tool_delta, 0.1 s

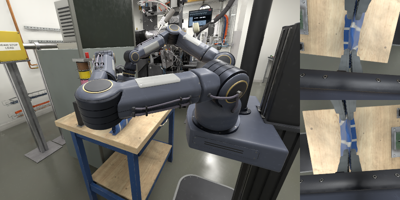R -145 267 703, -22 95 -22, -89 -10 44, 4. L -183 266 627, 0 98 22, 89 10 -44, 4. Base. Camera 1247, -1 37 93, 100 3 0

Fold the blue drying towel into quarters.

R494478516495500498499 L497522516505500501499 B500500500
